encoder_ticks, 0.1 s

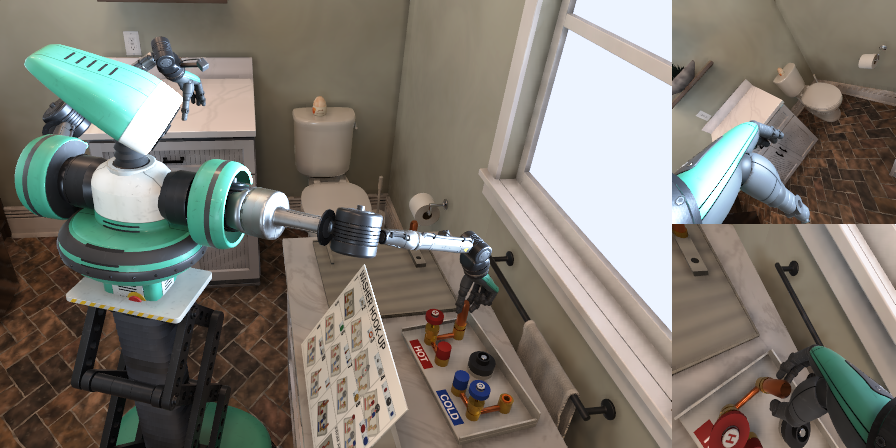R joints 69 106 -96 61 114 -50 -11, 198 -778 924, -25 19 -95, 73 -61 -31, 30, tips 15 24 125, 24 69 125, 7 69 125, -10 40 65, -21 39 59. L joints 93 32 -56 105 62 -108 59, 489 83 1237, 0 0 -100, -100 0 0, 96, tips 15 12 123, 21 -106 124, 4 -106 125, -13 -107 122, -28 -104 102. Torso joints 313. Base. Camera -918 -646 1884, 81 16 -56, 22 -97 4
2832,3251,960,2741,3348,1484,1922,30,15,24,125,24,69,125,7,69,125,-10,40,65,-21,39,59,3109,2411,1412,3237,2752,822,2716,96,15,12,123,21,-106,124,4,-106,125,-13,-107,122,-28,-104,102,313,0,0,2048

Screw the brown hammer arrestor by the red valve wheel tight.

2906,3208,908,2645,3469,1404,1508,30,15,24,125,23,69,125,7,69,125,-10,41,66,-21,39,60,3109,2411,1412,3236,2752,822,2716,96,15,12,123,21,-106,124,4,-106,125,-13,-107,122,-28,-104,102,313,0,0,2048
